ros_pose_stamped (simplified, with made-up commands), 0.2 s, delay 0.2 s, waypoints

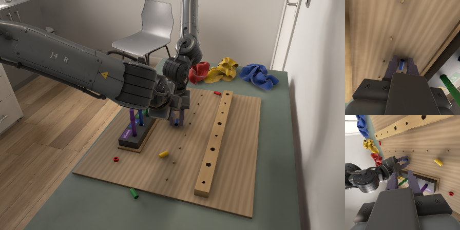R 197 -146 987, 0 71 -71, 0 -71 -71, 29. L 172 -11 833, 0 0 -100, -98 -19 0, 28. Base. Camera 397 -755 1426, -25 77 -59, 95 30 -1
right_pose: {position: {x: 0.1970, y: -0.1458, z: 0.9865}, orientation: {x: -0.923, y: 0.002, z: -0.002, w: 0.384}}
right_gripper: {position: 0.0287}
left_pose: {position: {x: 0.1720, y: -0.0113, z: 0.8333}, orientation: {x: -0.772, y: 0.636, z: 0.000, w: 0.001}}
left_gripper: {position: 0.0279}
base: {forward: 0.0000, left: 0.0000, turn_left: 0.000}

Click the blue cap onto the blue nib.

right_pose: {position: {x: 0.1969, y: -0.1459, z: 0.9866}, orientation: {x: -0.923, y: 0.002, z: -0.002, w: 0.384}}
left_pose: {position: {x: 0.1714, y: -0.0120, z: 0.8223}, orientation: {x: -0.770, y: 0.638, z: 0.000, w: 0.001}}
left_gripper: {position: 0.0000}
base: {forward: -0.0003, left: -0.0001, turn_left: 0.000}
